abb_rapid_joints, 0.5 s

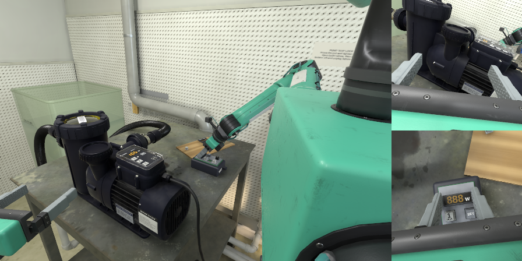R joints 42 109 -78 136 -148 39 76, 380 -513 75, 55 -14 -82, -24 -97 1, 47. L joints 28 19 -13 107 -84 69 -41, 579 65 241, 14 -99 -7, -98 -15 10, 110. Torso joints 720. Base. Camera 197 288 534, 25 -89 -39, -96 -29 5
T_ROB_R: MoveAbsJ [42.4,109.2,-78.3,136.2,-147.8,39.3,76.2], vmax, fine, tool0;
T_ROB_R: g_MoveTo 47.0;
T_ROB_L: MoveAbsJ [27.5,19.0,-12.7,107.1,-83.8,69.4,-41.2], vmax, fine, tool0;
T_ROB_L: g_MoveTo 110.0;
Set_torso [720.2];
Set_base [0.0,0.0,0.0];

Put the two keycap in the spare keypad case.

T_ROB_R: MoveAbsJ [42.3,109.4,-77.7,136.3,-146.9,39.3,75.7], vmax, fine, tool0;
T_ROB_R: g_MoveTo 62.0;
Set_base [-0.1,-0.1,0.0];
